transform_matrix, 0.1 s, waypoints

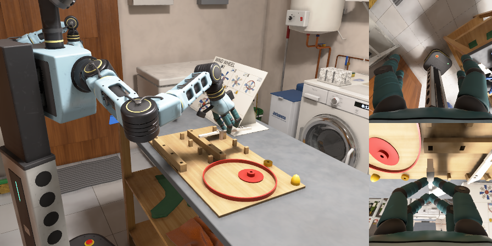R 390 -520 131, 41 -18 -90, 36 93 -2, 5, tips 19 -10 130, 19 11 131, -19 2 129, -19 -8 130. L 349 401 216, 0 0 -100, 57 -82 0, 112, tips 19 66 131, 19 -66 131, -19 -66 131, -19 66 131. Base. Camera -475 -1073 553, 69 62 -37, 67 -75 0
right matrix: -0.839 0.363 0.405 0.390 0.316 0.931 -0.180 -0.520 -0.443 -0.023 -0.896 0.131; gripper: 0.005; thumb: 0.019 -0.010 0.130; index: 0.019 0.011 0.131; middle: -0.019 0.002 0.129; ring: -0.019 -0.008 0.130
left matrix: 0.820 0.572 -0.001 0.349 0.572 -0.820 0.002 0.401 0.000 -0.003 -1.000 0.216; gripper: 0.112; thumb: 0.019 0.066 0.131; index: 0.019 -0.066 0.131; middle: -0.019 -0.066 0.131; ring: -0.019 0.066 0.131
base: 0.000 0.000 0.000

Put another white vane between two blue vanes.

right matrix: -0.844 0.363 0.396 0.390 0.316 0.932 -0.180 -0.517 -0.434 -0.027 -0.900 0.133; gripper: 0.000; thumb: 0.019 0.016 0.114; index: 0.019 -0.028 0.102; middle: -0.019 -0.031 0.101; ring: -0.019 0.027 0.103
left matrix: 0.826 0.563 0.002 0.349 0.563 -0.826 -0.002 0.404 0.001 0.003 -1.000 0.214
base: -0.004 -0.025 0.034
